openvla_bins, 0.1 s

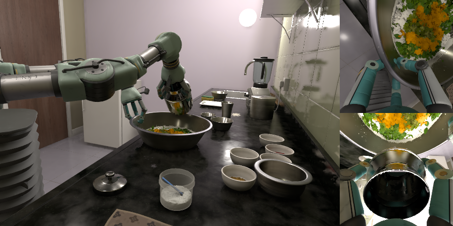R 28 -90 933, 15 58 80, -72 -49 49, 110, tips 0 -63 147, 55 31 147, -55 33 147. L -135 36 978, 31 95 10, 89 -25 -38, 0, tips 0 9 145, 6 -4 142, -5 -4 142. Camera 341, 4 -97 -24

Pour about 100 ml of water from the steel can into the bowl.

128 128 128 128 128 128 172 128 128 128 128 128 128 128 128 128 128 128 128 128 128 128 48 128 128 128 128 128 128 128 128 128
